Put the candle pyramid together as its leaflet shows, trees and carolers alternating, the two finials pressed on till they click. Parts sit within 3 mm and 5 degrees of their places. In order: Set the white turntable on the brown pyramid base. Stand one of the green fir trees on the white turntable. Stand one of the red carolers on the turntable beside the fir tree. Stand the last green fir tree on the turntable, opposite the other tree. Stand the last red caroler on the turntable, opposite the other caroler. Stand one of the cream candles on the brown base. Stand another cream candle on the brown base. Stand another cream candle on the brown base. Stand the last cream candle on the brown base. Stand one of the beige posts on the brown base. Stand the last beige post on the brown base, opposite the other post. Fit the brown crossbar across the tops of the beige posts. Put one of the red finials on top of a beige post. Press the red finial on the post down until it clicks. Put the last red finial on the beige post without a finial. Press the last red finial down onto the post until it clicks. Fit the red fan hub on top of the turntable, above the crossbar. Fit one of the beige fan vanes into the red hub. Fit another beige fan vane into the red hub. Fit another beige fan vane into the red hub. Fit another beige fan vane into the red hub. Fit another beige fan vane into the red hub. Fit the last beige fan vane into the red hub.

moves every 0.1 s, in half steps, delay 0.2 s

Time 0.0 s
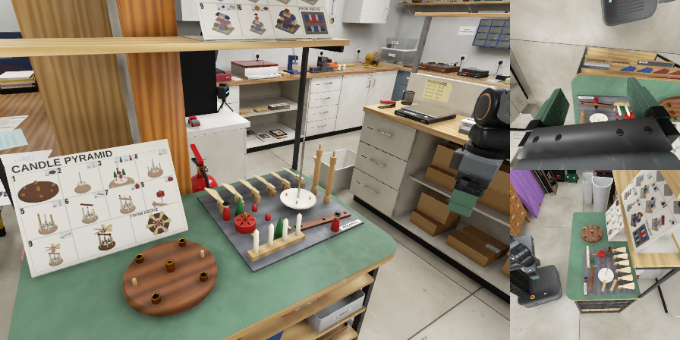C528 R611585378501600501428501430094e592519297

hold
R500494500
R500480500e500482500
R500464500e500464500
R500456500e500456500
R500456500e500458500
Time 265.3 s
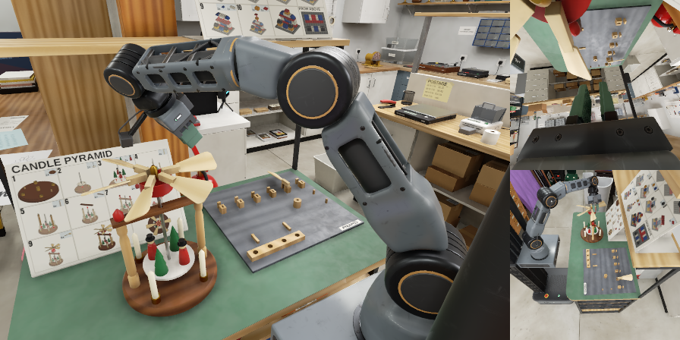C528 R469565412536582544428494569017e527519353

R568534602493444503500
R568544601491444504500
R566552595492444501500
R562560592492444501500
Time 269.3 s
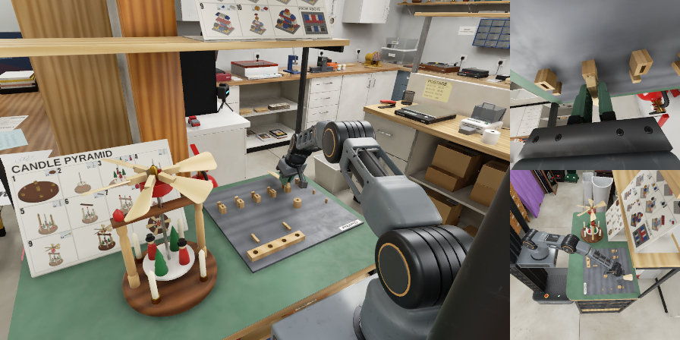C528 R531644501480592534414499450011e555565407

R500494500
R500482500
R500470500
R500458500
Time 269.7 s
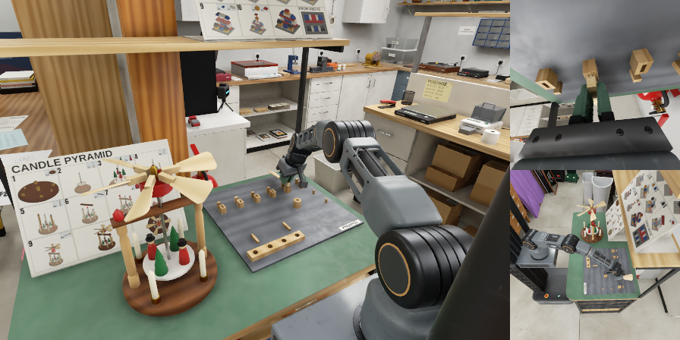C528 R531642501480592534414500450011e555563407

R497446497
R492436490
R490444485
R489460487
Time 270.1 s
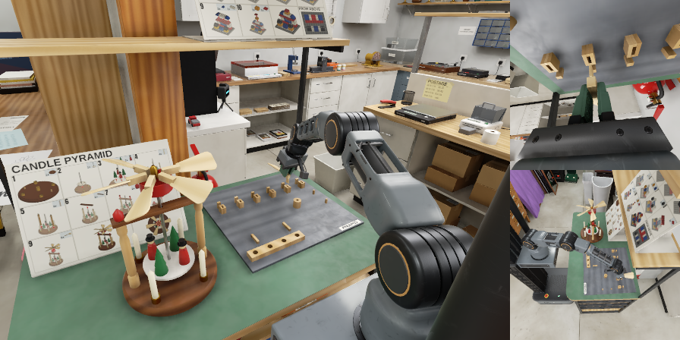C528 R530631500479592534414499450012e555556405

R493482492
R497494497
hold
hold
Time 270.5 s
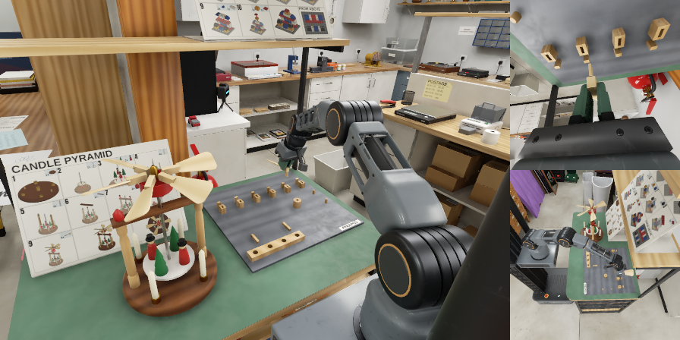C528 R528626497480592534414499450011e555551403

hold
R492492490
R483482477500502500500
R467470457
R452460439501504502500
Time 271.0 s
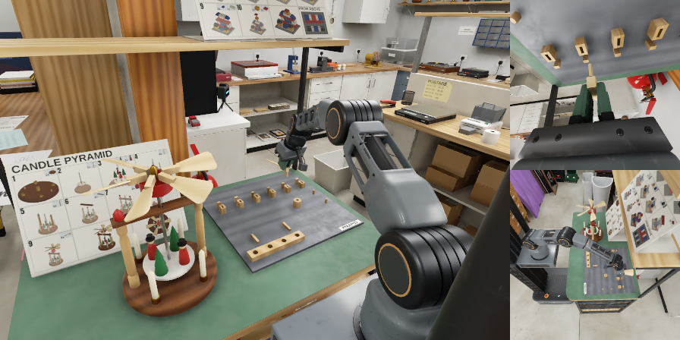C528 R527624495480592534413499450011e554548401

R440450424503508501500
R435442418504510500500
R435438418505512502500
R436436420503514503500
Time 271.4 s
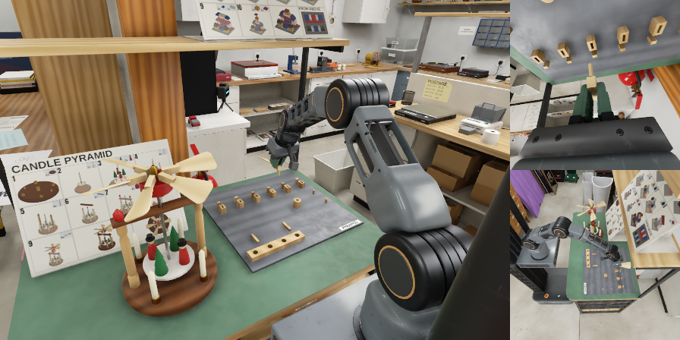C528 R514613480481591538411500455011e549532389

R436432420505514502500
R437430419505514502500
R438428421505514502500
R439428423505514502500
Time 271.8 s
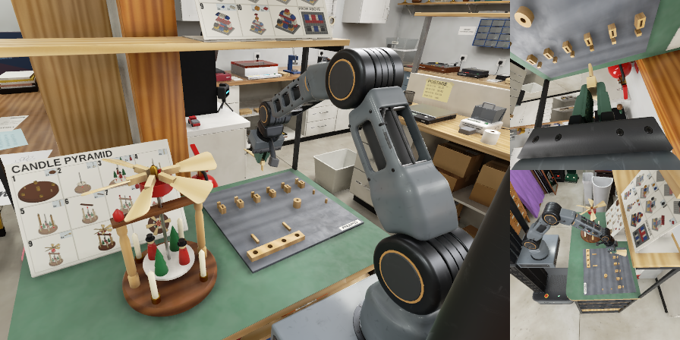C528 R502601464483589543407500463011e546520372

R436428421505514502500
R436428420505516502500
R436432420504516500500
R436436420504514500500
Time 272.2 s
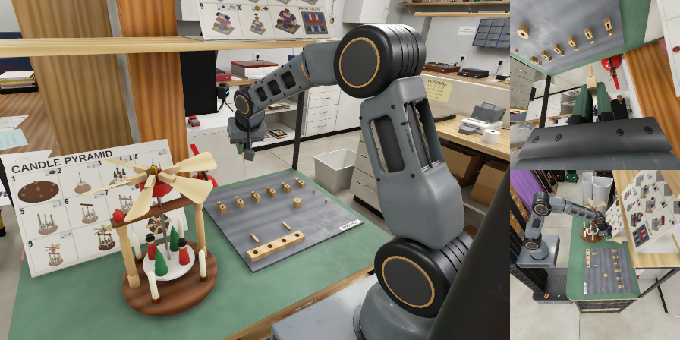C528 R488585446486586549404499474011e545513358

R433438418507514502500
R430444417507514502500
R425450413506514500500
R425460413504514500500
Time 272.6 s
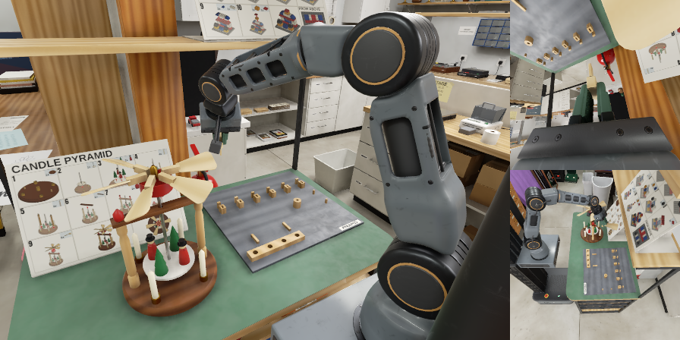C528 R474571428491584554401499485011e543511350

R423468414504512500500
R423474414504510500500
R433484425503506501500
R448496442
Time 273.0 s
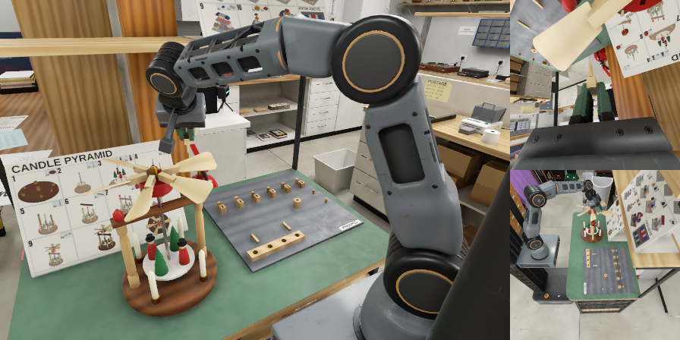C528 R457562408496581558400499495011e534514346

R470512466500500500500
R486526486
R496528495
R500526500500500500500
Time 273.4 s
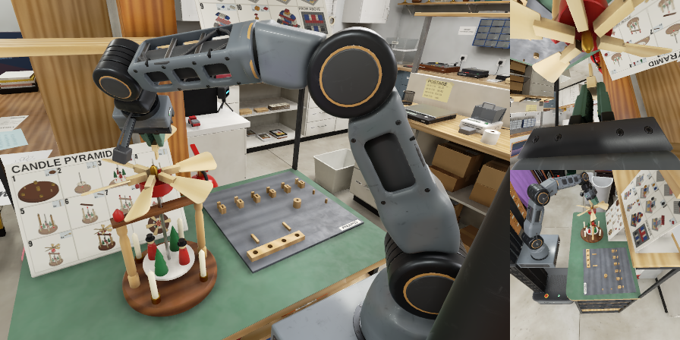C528 R447563397497581559400499497011e529516344

R500516500
hold
hold
hold
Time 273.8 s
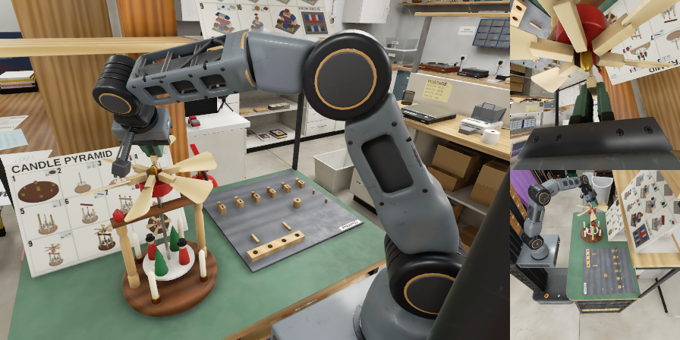C528 R447567397497581559400499497011e528516344

R501502502
R503506501499502498500
R503510503
R501510502
R501510502
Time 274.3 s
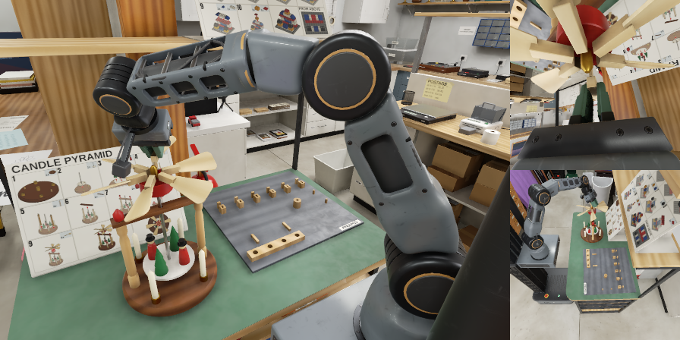C528 R447568397498581559400499498011e528517344

R500510500
R500510500
R500508500
R501508502498500501500
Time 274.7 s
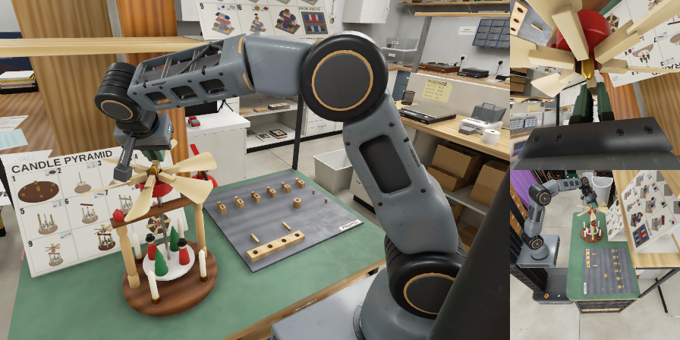C528 R447570398498581559400500498011e528517345

R501510504496500500500
R500510504494500500500
R500510504494500500500
R501510504493498498500
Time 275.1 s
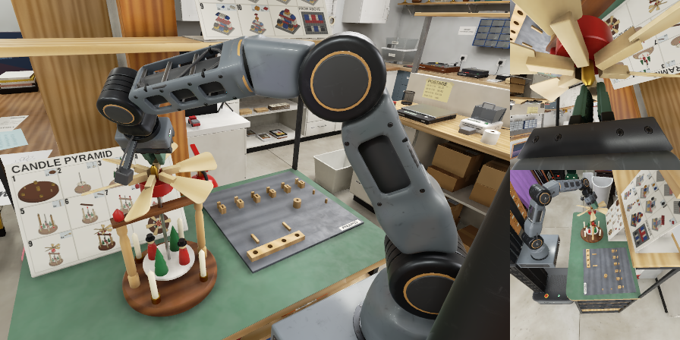C528 R447572398498582557400500498011e527517345

R502512506493498498500
R500510506494500500500
R499506503
R500502500
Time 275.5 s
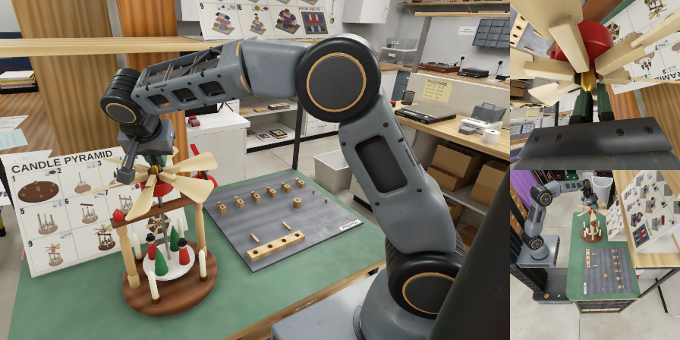C528 R447575399498585553400500497011e527518347

hold
hold
R500502500500500500510
R500502500500500500506
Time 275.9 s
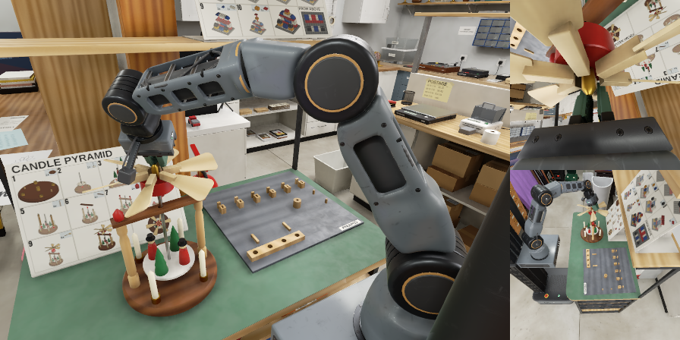C528 R447575399498586552400500497011e527518347

hold
hold
hold
R500490500
R500478500
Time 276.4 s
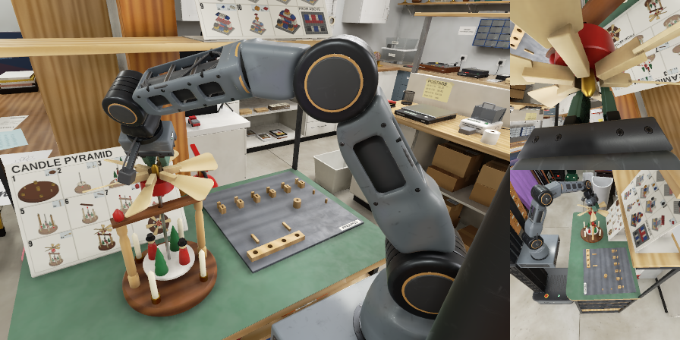C528 R447576399498586552400500497017e527518347

R500470500
R502470499
R501480502
R501492502
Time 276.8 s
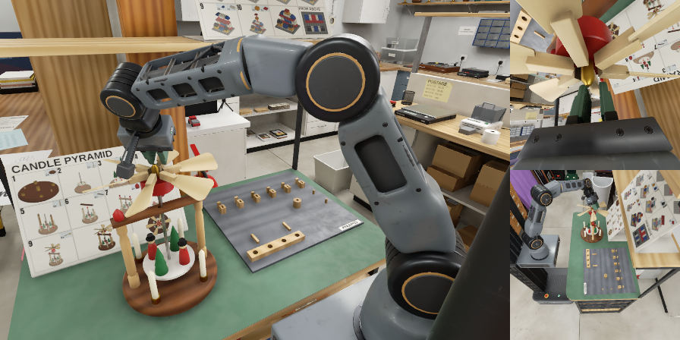C528 R447571399498586552400499497017e527517346

hold
hold
R512492493500500500540
R528484483500500500540
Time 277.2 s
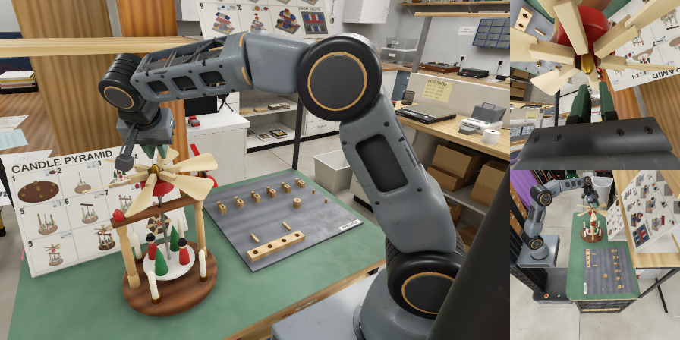C528 R447569399498586552400500497017e528517346

R555470469500500500540
R580460457500500500540
R598458448500500500540
R607458445499500498540
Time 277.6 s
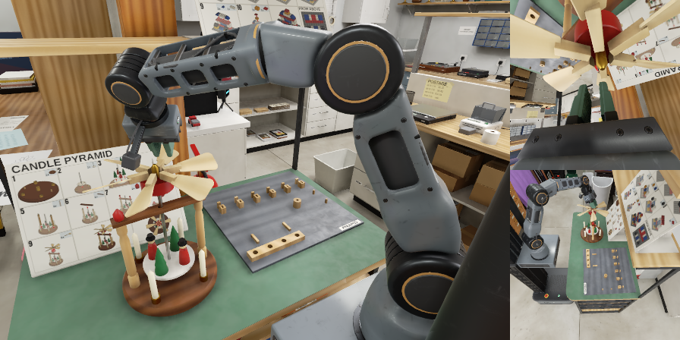C528 R456564394498585552400500497025e539511341

R604462448499500498540
R591466453500500500540
R564476465500502500537
R539484479
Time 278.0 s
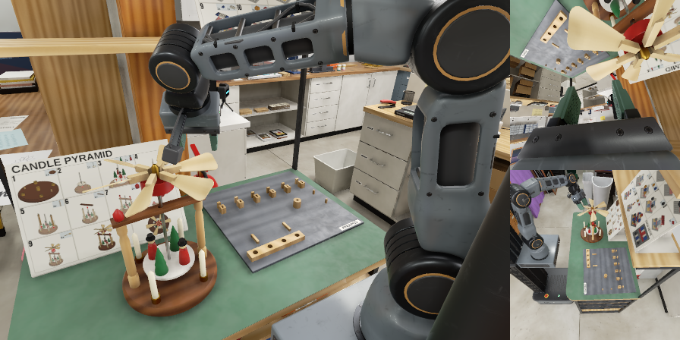C528 R478556383497585552400499496061e563505333

R518492491
hold
hold
hold
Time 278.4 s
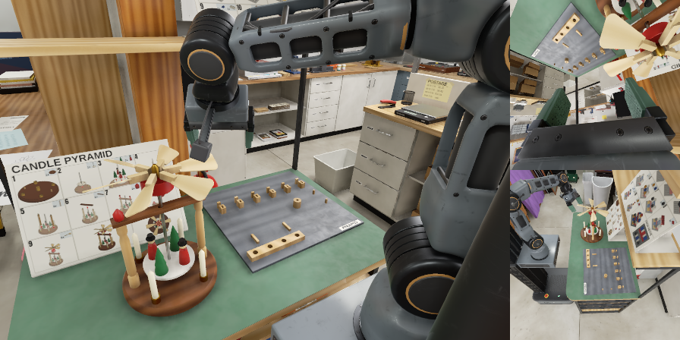C528 R486553379498585552400499497094e568505332

hold
hold
hold
hold
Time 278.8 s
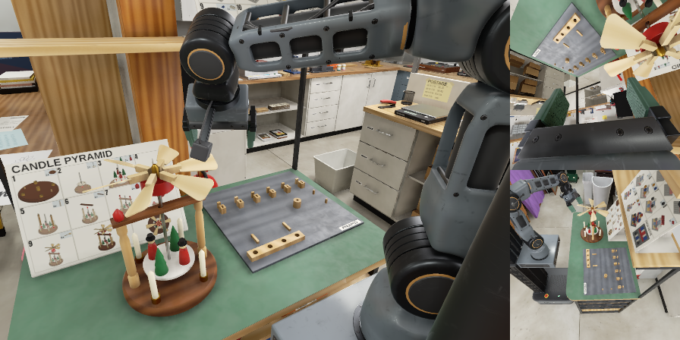C528 R486553379498585552400499497094e568505332

hold
hold
hold
hold
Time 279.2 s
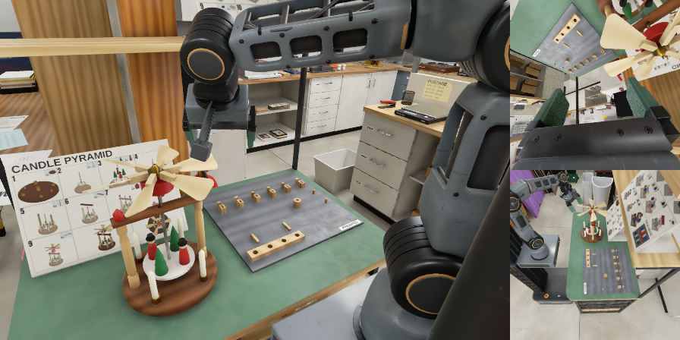C528 R486553379498585552400499497094e568505332

hold
hold
hold
hold
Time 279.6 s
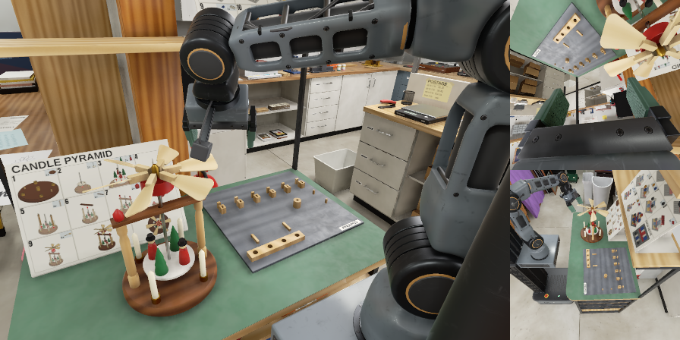C528 R486553379498585552400499497094e568505332

done
